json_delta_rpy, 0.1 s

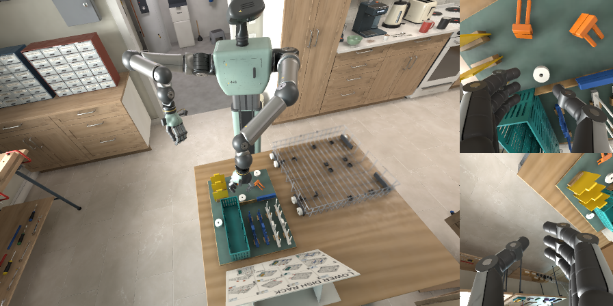R 472 -337 303, 28 0 -96, 48 87 14, 21, tips 0 -20 145, 23 19 146, 0 18 147, -23 19 147. L 632 -14 102, 0 -10 -100, 17 98 -10, 49, tips 0 34 145, 23 -32 146, 0 -32 147, -23 -32 147. Base. Camera 1189 56 1014, -65 -12 -75, -7 99 -10

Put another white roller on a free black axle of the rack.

{"left": {"position": {"x": 0.8, "y": 0.7, "z": -9.7}, "rotation": {"roll": 1.3, "pitch": 0.1, "yaw": 2.2}}}
